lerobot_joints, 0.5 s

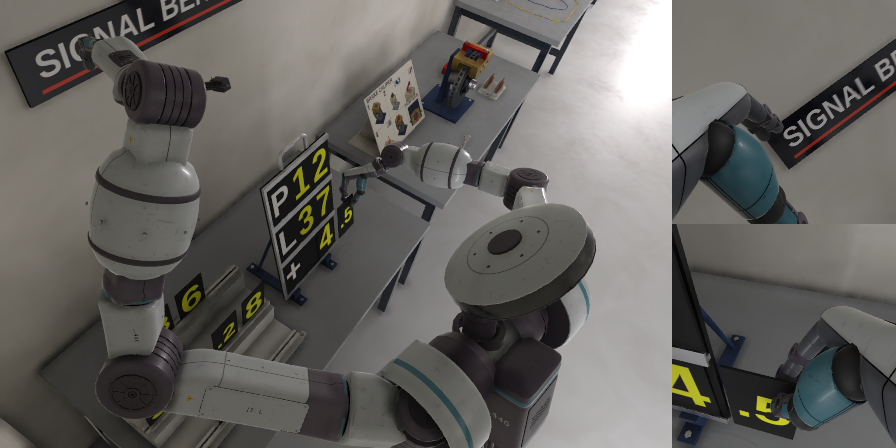R joints 76 61 -71 81 100 -48 8, 744 -378 175, -25 41 -88, 96 19 -18, 0, tips 22 47 153, 30 67 155, 6 68 154. L joints 119 46 -36 94 55 -98 28, 719 338 961, 49 1 -87, -87 0 -49, 119, tips 21 14 152, 30 -130 154, 6 -130 154. Torso joints 510. Camera -5 595 1511, 40 -50 -77, -68 -73 11
{"right_j1.pos": 75.9, "right_j2.pos": 61.3, "right_j3.pos": -71.5, "right_j4.pos": 81.1, "right_j5.pos": 99.9, "right_j6.pos": -47.6, "right_j7.pos": 7.6, "right_grip.pos": 0, "right_thumb_x.pos": 21.9, "right_thumb_y.pos": 47.4, "right_thumb_z.pos": 153.1, "right_index_x.pos": 30.2, "right_index_y.pos": 66.6, "right_index_z.pos": 154.6, "right_middle_x.pos": 5.9, "right_middle_y.pos": 67.9, "right_middle_z.pos": 153.9, "left_j1.pos": 119.3, "left_j2.pos": 45.7, "left_j3.pos": -36.5, "left_j4.pos": 94.1, "left_j5.pos": 54.6, "left_j6.pos": -98.0, "left_j7.pos": 27.8, "left_grip.pos": 100, "left_thumb_x.pos": 21.4, "left_thumb_y.pos": 13.5, "left_thumb_z.pos": 151.9, "left_index_x.pos": 29.9, "left_index_y.pos": -129.6, "left_index_z.pos": 153.6, "left_middle_x.pos": 5.8, "left_middle_y.pos": -130.1, "left_middle_z.pos": 154.5, "t1.pos": 510.0}

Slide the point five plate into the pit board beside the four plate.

{"right_j1.pos": 76.0, "right_j2.pos": 60.8, "right_j3.pos": -71.6, "right_j4.pos": 80.7, "right_j5.pos": 99.0, "right_j6.pos": -47.4, "right_j7.pos": 8.4, "right_grip.pos": 0, "right_thumb_x.pos": 23.6, "right_thumb_y.pos": 58.2, "right_thumb_z.pos": 149.9, "right_index_x.pos": 29.5, "right_index_y.pos": 59.7, "right_index_z.pos": 152.2, "right_middle_x.pos": 6.0, "right_middle_y.pos": 64.9, "right_middle_z.pos": 152.5, "left_j1.pos": 119.2, "left_j2.pos": 45.8, "left_j3.pos": -36.4, "left_j4.pos": 94.1, "left_j5.pos": 54.6, "left_j6.pos": -97.9, "left_j7.pos": 27.8, "left_grip.pos": 100, "left_thumb_x.pos": 21.4, "left_thumb_y.pos": 13.5, "left_thumb_z.pos": 151.9, "left_index_x.pos": 29.9, "left_index_y.pos": -129.6, "left_index_z.pos": 153.6, "left_middle_x.pos": 5.8, "left_middle_y.pos": -130.1, "left_middle_z.pos": 154.5, "t1.pos": 510.5}
